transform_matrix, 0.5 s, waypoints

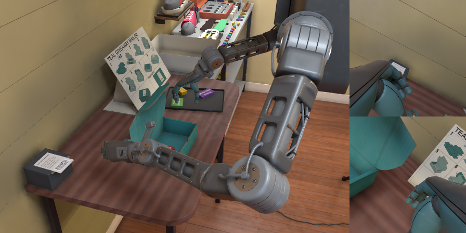R 460 -248 932, -1 1 -100, 99 15 0, 68, tips 15 6 125, 21 88 126, 4 88 126, -13 89 122. L 552 223 1013, 36 -79 -50, -91 -42 0, 31, tips 15 -24 124, 21 -70 125, 4 -70 125, -12 -70 122. Base. Camera 71 1099 1741, 26 -80 -54, -95 -30 -2
right matrix: -0.149 0.989 -0.006 0.460 0.989 0.149 0.006 -0.248 0.007 -0.005 -1.000 0.932; gripper: 0.068; thumb: 0.015 0.006 0.125; index: 0.021 0.088 0.126; middle: 0.004 0.088 0.126; ring: -0.013 0.089 0.122
left matrix: 0.211 -0.908 0.362 0.552 -0.455 -0.419 -0.786 0.223 0.865 0.002 -0.501 1.013; gripper: 0.031; thumb: 0.015 -0.024 0.124; index: 0.021 -0.070 0.125; middle: 0.004 -0.070 0.125; ring: -0.012 -0.070 0.122
base: 0.000 0.000 0.000

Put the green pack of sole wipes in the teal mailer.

right matrix: -0.224 0.975 -0.002 0.528 0.975 0.224 0.000 -0.363 0.001 -0.001 -1.000 0.908; thumb: 0.015 0.005 0.125
left matrix: 0.210 -0.908 0.363 0.552 -0.454 -0.419 -0.786 0.223 0.866 0.001 -0.500 1.013; thumb: 0.016 -0.024 0.125; ring: -0.012 -0.069 0.122
